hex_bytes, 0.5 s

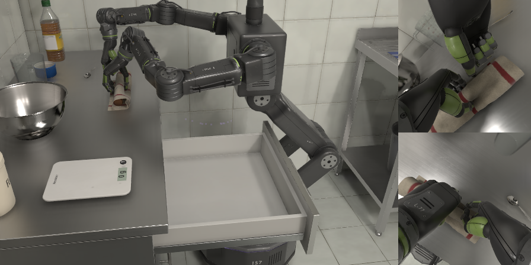R -310 603 1494, 65 75 -11, -75 63 -19, 0, tips 33 78 94, 29 109 121, 5 40 64, -9 38 59, -22 37 54. L -319 639 1423, 12 99 -1, 99 -12 0, 32, tips 17 -23 125, 21 -70 126, 4 -68 125, -13 -67 122, -28 -64 109. Base. Camera 1572, 0 51 86, 100 1 0

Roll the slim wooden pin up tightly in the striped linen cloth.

7E284385D800800800FFF800800800800800800800800800800800800800800800800800800800800800D2A800800800800800800800800800800800800800800800800800800
